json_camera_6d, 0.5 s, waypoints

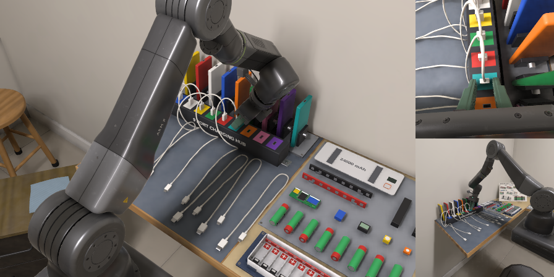R 91 -49 1185, -38 44 81, 61 -54 58, 27. Base. Camera 836, -2 -74 -67
{"arm": {"position": [0.091, -0.049, 1.185], "rotation": [-0.691, -0.720, 0.062, 0.613, -0.539, 0.578], "gripper": 0.027}, "base": [0.000, 0.000, 0.000]}

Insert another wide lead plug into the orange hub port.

{"arm": {"position": [0.081, -0.044, 1.125], "rotation": [-0.691, -0.720, 0.064, 0.614, -0.538, 0.578], "gripper": 0.028}, "base": [0.000, 0.000, 0.000]}
